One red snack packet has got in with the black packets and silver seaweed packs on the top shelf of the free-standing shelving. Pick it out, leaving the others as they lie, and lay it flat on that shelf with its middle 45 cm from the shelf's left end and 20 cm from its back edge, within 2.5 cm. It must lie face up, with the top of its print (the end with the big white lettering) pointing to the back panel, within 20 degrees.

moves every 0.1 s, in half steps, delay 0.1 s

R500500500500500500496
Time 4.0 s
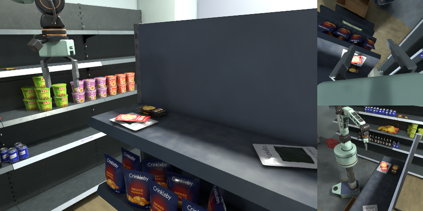C517 R426536414500600500401500512080e344451373

R505502504500502500500
R513504512500506500500
R530510527500514500500
R549516547501526498500
R569524565501544498500
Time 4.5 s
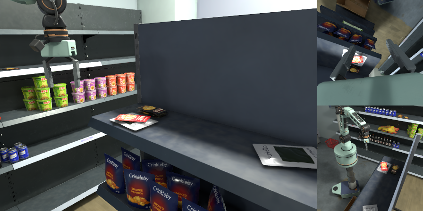C517 R427536416500600500401500514076e346452375

R586532580499562496500
R594538588499578496500
R596542590502590494500
R592544589502596494500
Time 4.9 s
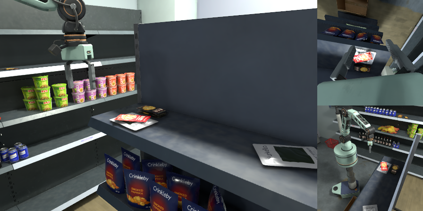C517 R439540426501600499408501540076e357456384

R587546582502600492500
R582546578504600493500
R577550573504602493500
R575552568504600493500
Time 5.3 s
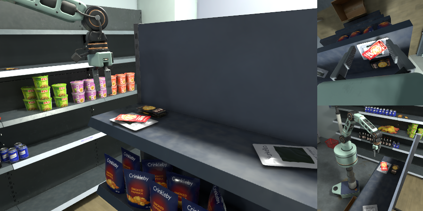C517 R452547439504600499440503580076e369465398

R569558565504600493500
R565562557504594493500
R559568551506588493500
R549568540506574493500
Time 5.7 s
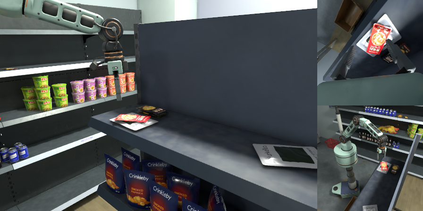C517 R463555449506600498488503599076e377475409

R540566530505558495500
R528556518503538497500
R518544511
R509528505
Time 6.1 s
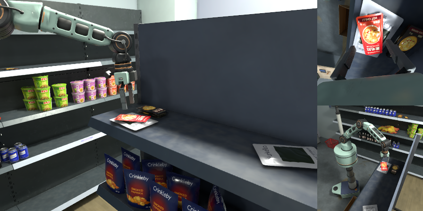C517 R470566455508600498522500597076e383484416

hold
hold
R500502500
hold
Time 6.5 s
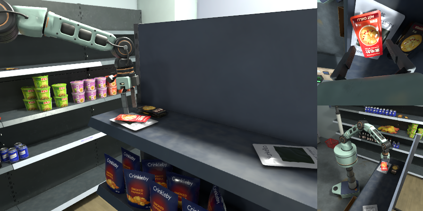C517 R471569456508600498526500597076e384486418

hold
hold
R499508498
R499518498
R499532498
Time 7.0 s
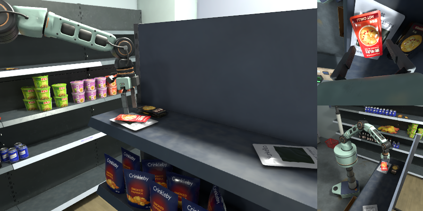C517 R471570456508600498526500597076e384487418

R501540498
R501542498
R502538499
R502528499
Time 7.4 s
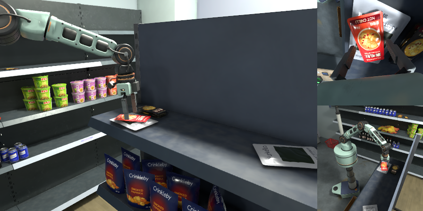C517 R471576456508600498526500597076e385488419

R502520499
hold
hold
hold
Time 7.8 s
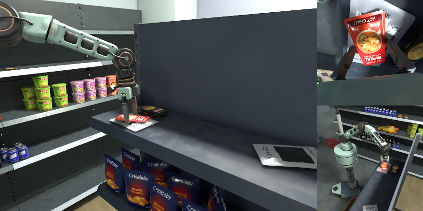C517 R472579455508600498526500597076e385489419

R498500499500500500490
R500500500500500500490
R500500500500500500490
hold
R500500500500500500490
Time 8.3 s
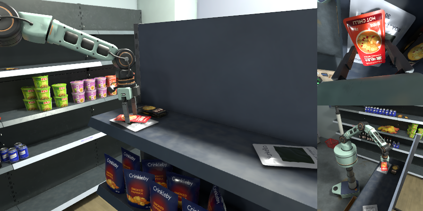C517 R472579456508600498526500597066e385489419

hold
hold
hold
R499498498
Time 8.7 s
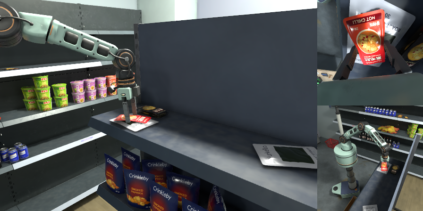C517 R472579456508600498526500597057e386490419

hold
R499500498
R500506500
R500510500500500500490
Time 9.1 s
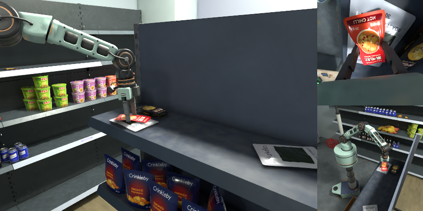C517 R472579455508600498526500597056e385489419

R500512500500500500490
R501506498501500498490
R501502498501500498490
R501500498500500500490
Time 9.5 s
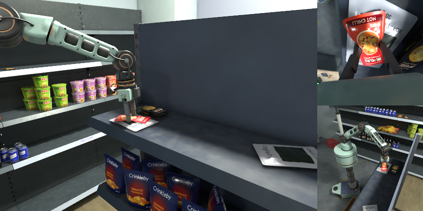C517 R472581455508600498526500597046e386490419

R500500500500500500490
R500500500500500500493
hold
hold
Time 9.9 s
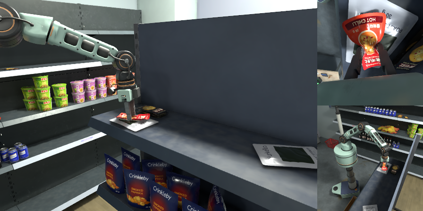C517 R472581455509600498526500597032e386490419

hold
R498498499500500500497
R498494499500500500496
R498488499
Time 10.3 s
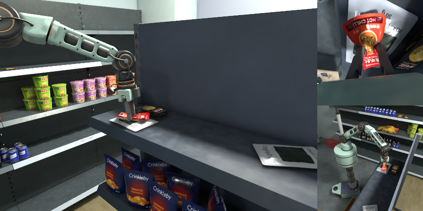C517 R472581456509600498526500597029e386490419

R501476498
R501464498
R501450498
R501440498
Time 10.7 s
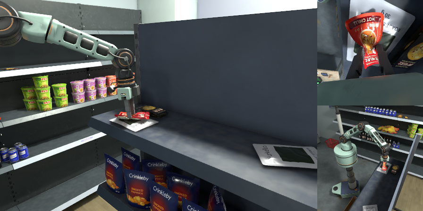C517 R472578455509600498526500597028e385489419

R500438500
R500444500
R498460499
hold
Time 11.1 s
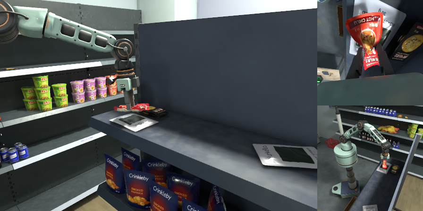C517 R472570455509600498526500597028e384486418

hold
R500496500
hold
hold
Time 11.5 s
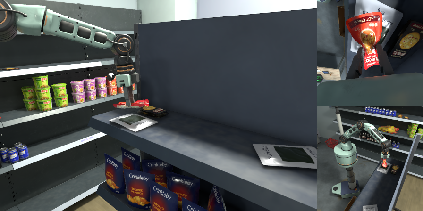C517 R472567455509600498526500597028e383486417

hold
hold
hold
hold
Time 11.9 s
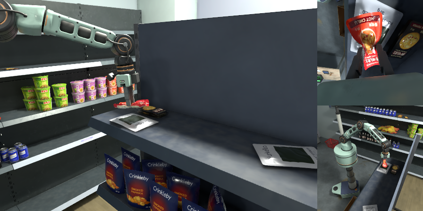C517 R472567455509600498526500597028e383486417

hold
R508498494500498500500
R518498488500496500500
R537496479500492500500
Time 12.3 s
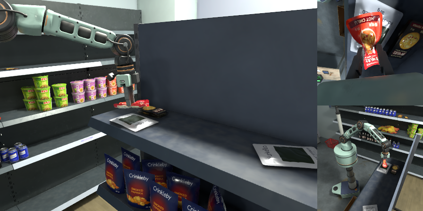C517 R473567455509600498525500597028e384486417

R554496469502486501500
R575496454502478499500
R591498440505468497500
R605498425505458495500
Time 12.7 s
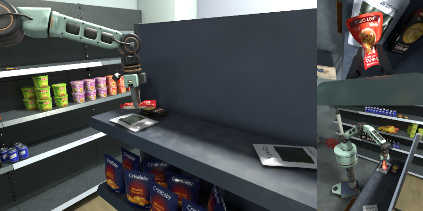C517 R480566451509600499518499598028e389489415

R611502414506450493500
R611504406506444491500
R606508402505438491500
R597510404505436489500
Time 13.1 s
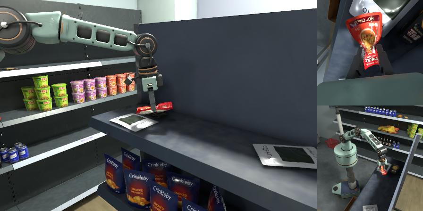C517 R497567438511599505492496600028e400495407

R588512406505436489500
R581516410506436487500
R571518416504438485500
R563522422504440485500
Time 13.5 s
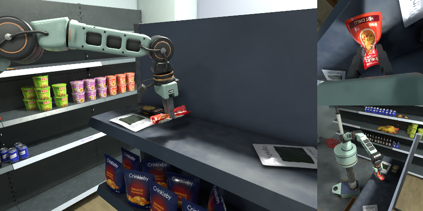C517 R510569424514598512460495591028e410501396

R554524432502442484500
R546530444502446486500
R539536457502452486500
R532540475501466490500
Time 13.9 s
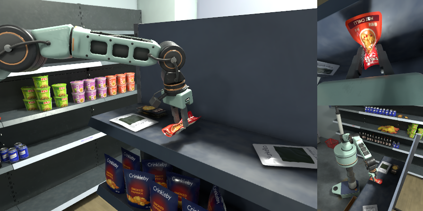C517 R519573414517597518434498575028e416506386

R523542492502480494500
R516538502501490496500
R511534507
R505524505
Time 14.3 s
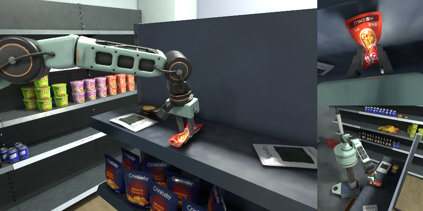C517 R522579413518596521425500566028e419512383

R501518502500500500534
hold
hold
hold
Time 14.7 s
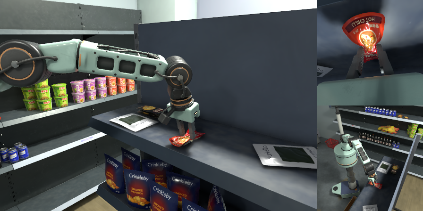C517 R523582413518596521425500566029e420514383

hold
hold
R500498500
R500492500
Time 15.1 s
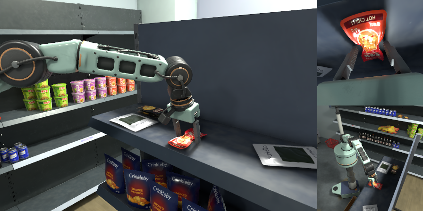C517 R523582413518596521425500566062e420514383

R499482498
R493466494
R489448489500500500518
R479432478
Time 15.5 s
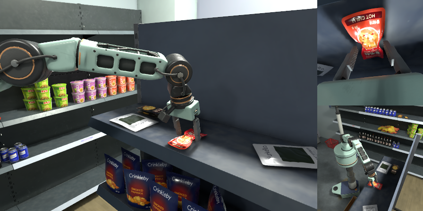C517 R523579413518596521425500566062e420513383

R471422469
R466426464
R466436464
R471452469
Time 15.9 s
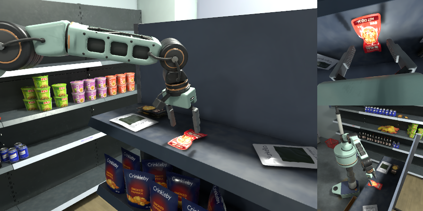C517 R519569409518596521425500566080e416504381

R477468477
R485482486
hold
hold
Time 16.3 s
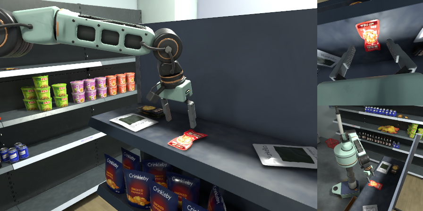C517 R515564405518596521425500566080e412497379

hold
hold
hold
hold
